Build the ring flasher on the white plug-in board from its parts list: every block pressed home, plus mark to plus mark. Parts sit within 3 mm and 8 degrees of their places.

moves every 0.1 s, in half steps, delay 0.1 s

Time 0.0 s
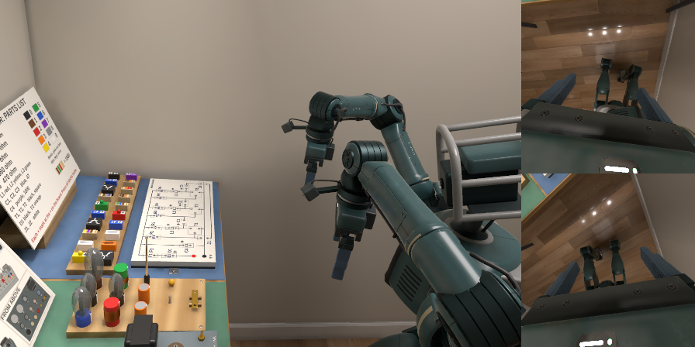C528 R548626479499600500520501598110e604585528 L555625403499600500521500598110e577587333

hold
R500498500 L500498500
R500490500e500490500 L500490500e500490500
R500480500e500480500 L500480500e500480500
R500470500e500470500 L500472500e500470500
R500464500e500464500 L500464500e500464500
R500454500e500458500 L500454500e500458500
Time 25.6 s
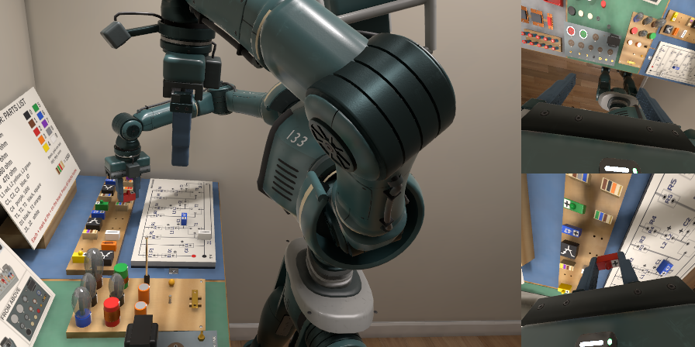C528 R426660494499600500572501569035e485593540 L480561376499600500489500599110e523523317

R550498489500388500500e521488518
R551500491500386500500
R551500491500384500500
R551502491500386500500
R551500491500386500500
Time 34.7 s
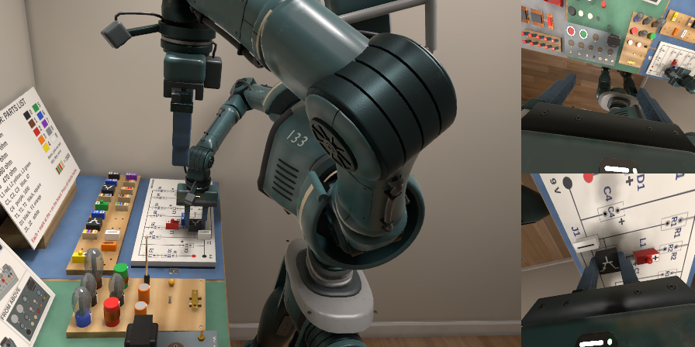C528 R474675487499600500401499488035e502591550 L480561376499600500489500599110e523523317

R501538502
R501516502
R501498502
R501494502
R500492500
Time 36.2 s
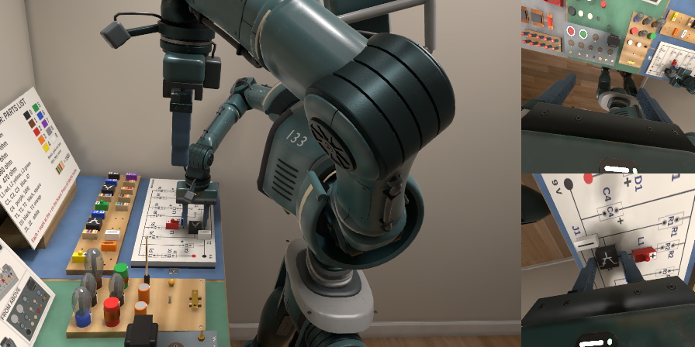C528 R473671487499600501401499488045e502591551 L480561376499600500489500599110e523523317

R395464492
R366484488
R362496489e426506455
R360500490
R360500490
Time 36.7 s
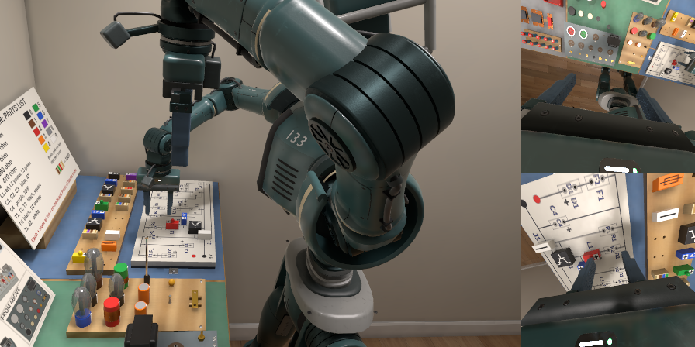C528 R441664484500600500401500488048e486591541 L480561376499600500489500599110e523523317

R360502490
R360504490
R378512491
R397522492499500503500
R436536496
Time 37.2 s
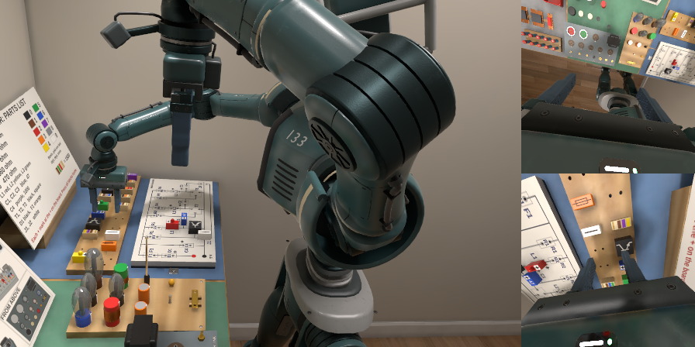C528 R410665482500600500401500488048e472594526 L480561376499600500489500599110e523523317

R468544499
R491532501
hold
hold
hold
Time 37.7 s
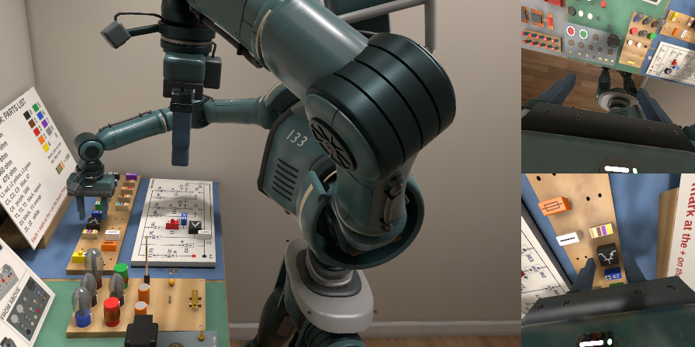C528 R404672481499600500401499488048e468598518 L480561376499600500489500599110e523523317

R501522502
R501538502e495510489
R500536500
R499518498500500500460
R502508499500500500460
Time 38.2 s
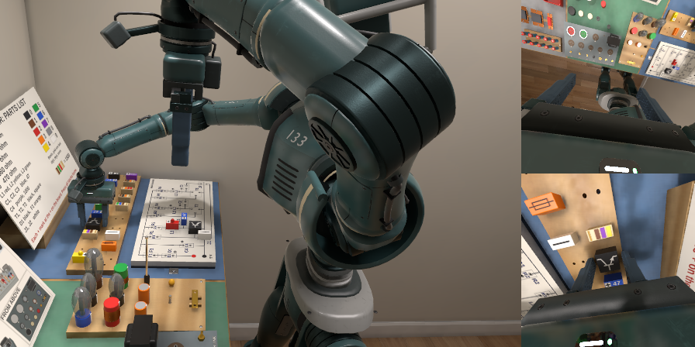C528 R404678481499600500401499488048e467599516 L480561376499600500489500599110e523523317

R501502502500500500460
R499500503500500500464
R498494501
R500466500
R502432503500504500500
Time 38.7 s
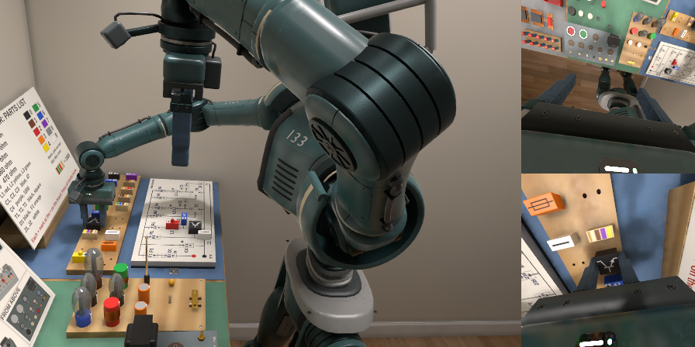C528 R404677481499600500401499488035e467600516 L480561376499600500489500599110e523523317

R515416516500522500500
R534422531500544500500
R553450549502568499500
R569476563501588497500e558480575
R576494570499600498500e564484573
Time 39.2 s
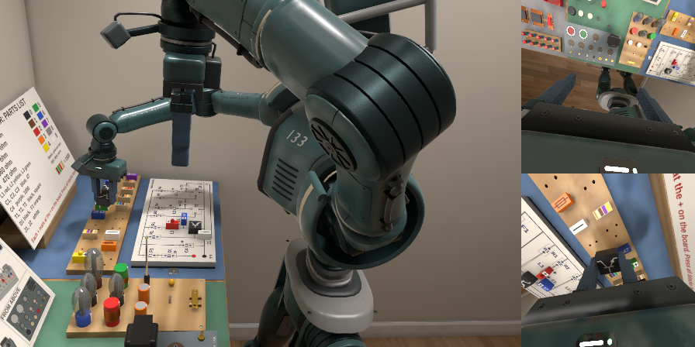C528 R412660489499600501403499525035e473592528 L480561376499600500489500599110e523523317

R579500571500606500500
R578502569500610500500
R577500567500610500500
R576500570500616500500
R576500570500616500500
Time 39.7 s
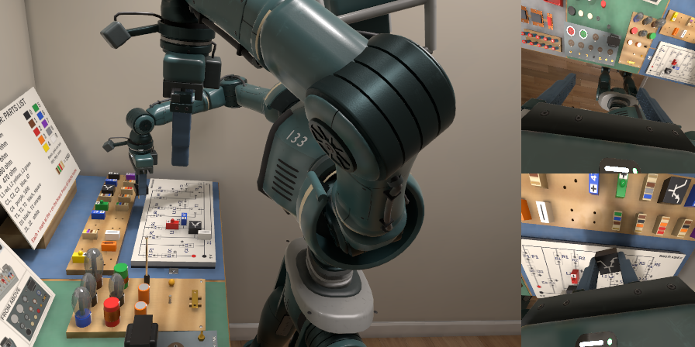C528 R433660507499600501466499594035e492589546 L480561376499600500489500599110e523524317

R576500570499614498500
R578500569499612498500
R578500569500610500500
R575500568500608500500
R575502568500606500500
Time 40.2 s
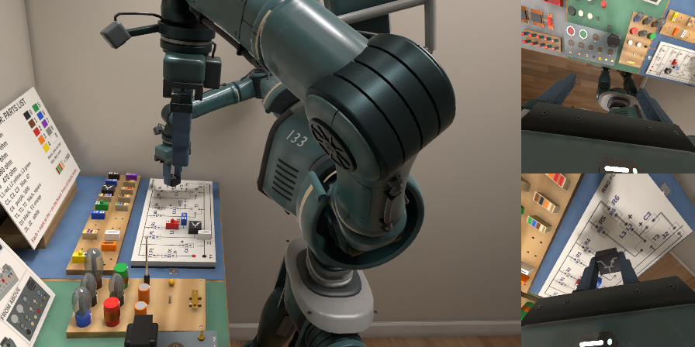C528 R455660528499600501569500572035e519580557 L480561376499600500489500599110e523524317

R570508564500600500500
R560524552500586500500e555478505
R543540537500566500500e527494502
R520548520500540500500
R507548507
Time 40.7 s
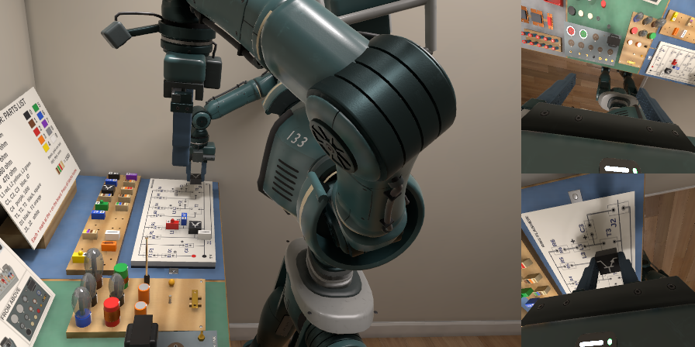C528 R467666539500600501599500515035e531575558 L480561376499600500489500599110e523524317

R502532499
hold
hold
hold
R500510500
R501522502
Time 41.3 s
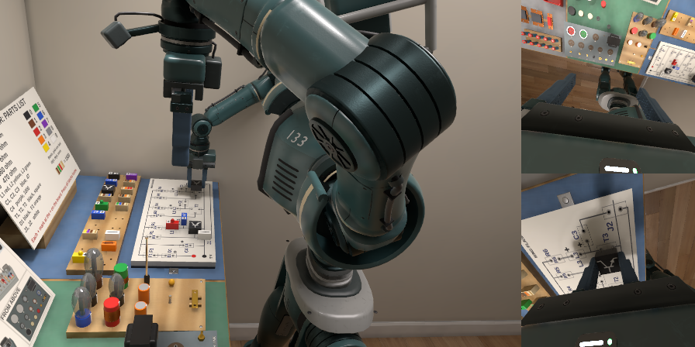C528 R468671540500600501599500512035e528576558 L480561376499600500489500599110e523523317

R501534502
R500538500
R500538500
R500538500
R500518500
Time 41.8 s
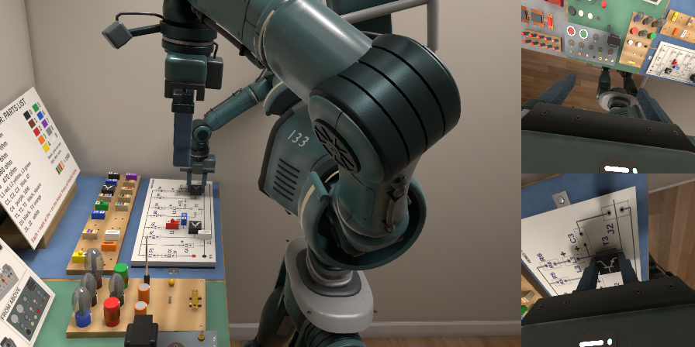C528 R468676540499600501599501512035e525577558 L481561375499600500489500599110e523523317

R502498499
R502494499500500500500
R500492500
hold
hold
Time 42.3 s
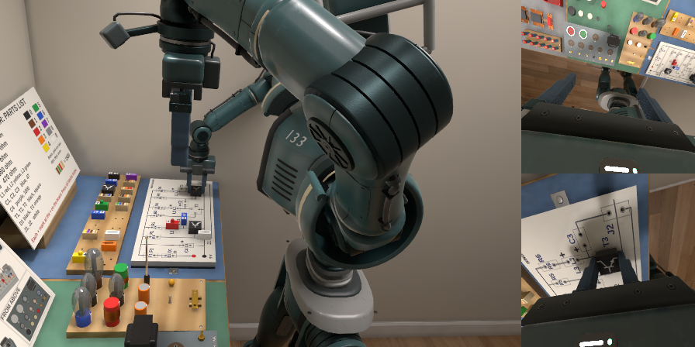C528 R468677540499600501599501512035e526577558 L480561376499600500489500599110e523524317

R500492500500500500510
hold
hold
R502500499
R500498500
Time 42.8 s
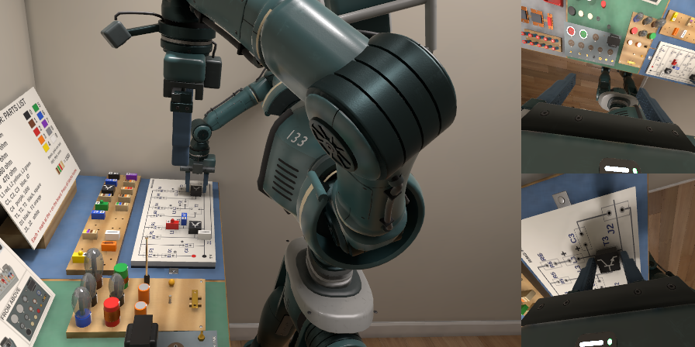C528 R468675540499600501599501512045e526577558 L480561376499600500489500599110e523523317

R497468499500498500500
R486438500500488500483
R444440502500462500500
R398462501500432500500
R371486502499414498500
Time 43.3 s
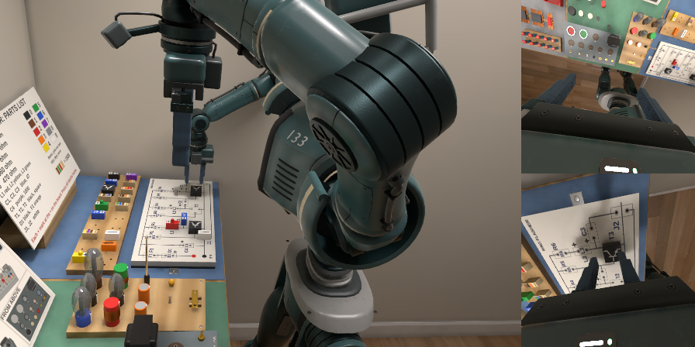C528 R463666540499600501597501523032e527576558 L481561376499600500489500599110e523523317

R365498504500406500500
R363500502500402500500e389542464
R370500501501402502500e388530455
R380504501501402502500e395526448
R398508504503408501500
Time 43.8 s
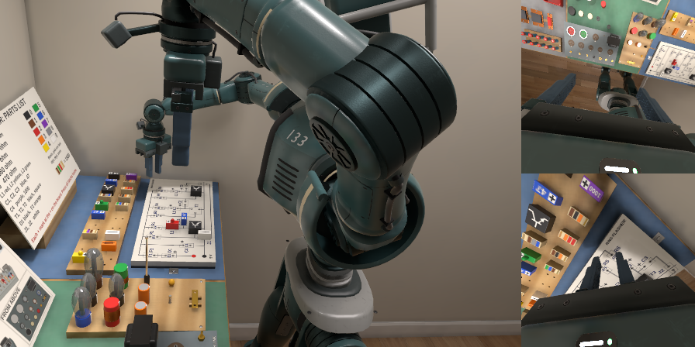C528 R429664540499600499548501588028e500587550 L480561376499600500489500599110e523524317

R426516503503422501500
R452522503501438502500
R476518503501464502500
hold
hold
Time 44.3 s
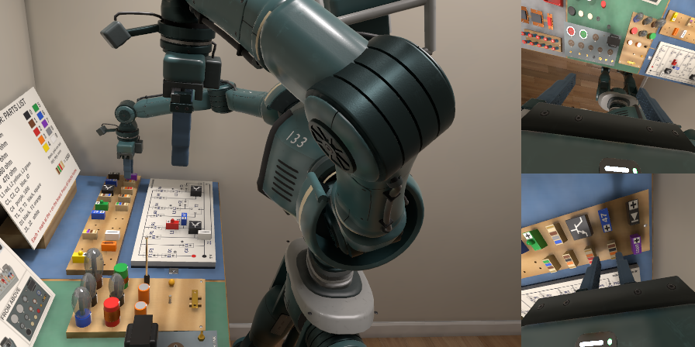C528 R412668540500600500489500599028e484592539 L480561376499600500489500599110e523524317

hold
hold
hold
B509498500
B523496500
